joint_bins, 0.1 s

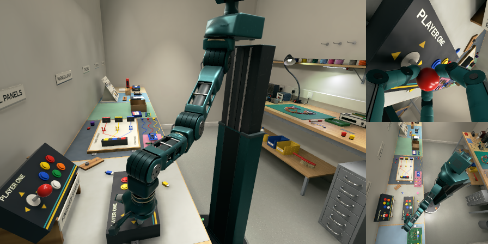R joints -35 45 48 -7 -98 124, 518 176 99, 0 -74 -67, 0 -67 74, 27, tips 0 -21 152, 19 11 152, -20 11 152. Torso joints 753. Base. Camera 639 679 553, -48 -81 -33, -87 50 4

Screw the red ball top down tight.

129 136 112 128 136 138 21 128 128 128 128 128 128 128 128 128 128 128 128 128
